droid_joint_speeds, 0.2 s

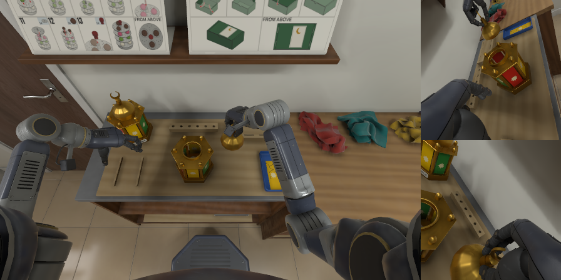R joints 16 21 -33 100 16 -79 -7, 504 -84 251, 1 0 -100, 89 46 1, 14, tips 16 31 124, 24 59 125, 6 60 125, -10 43 56, -22 42 50. L joints 87 45 -79 97 77 -84 -58, 405 300 249, 0 0 -100, -50 87 0, 96, tips 15 13 123, 23 -104 125, 6 -106 125, -10 -40 66, -21 -39 59. Torso joints 821. Base. Head 0 57. Camera 103 1 819, 54 0 -84, 0 -100 0

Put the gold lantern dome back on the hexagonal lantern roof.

[-0.62, 0.20, -0.13, 0.22, -0.72, -0.37, 1.33, 1.00, 0.000, 0.000, 0.000, 0.000, 0.000, 0.000, 0.000, 0.000, 0.000, 0.000, 0.000, 0.000, 0.000, 0.000, 0.000, 0.00, 0.00, 0.00, 0.00, 0.00, 0.00, 0.00, 0.00, 0.000, 0.000, 0.000, 0.000, 0.000, 0.000, 0.000, 0.000, 0.000, 0.000, 0.000, 0.000, 0.000, 0.000, 0.000, 0.000, 0.000, 0.000, 0.00, 0.00, 0.00]
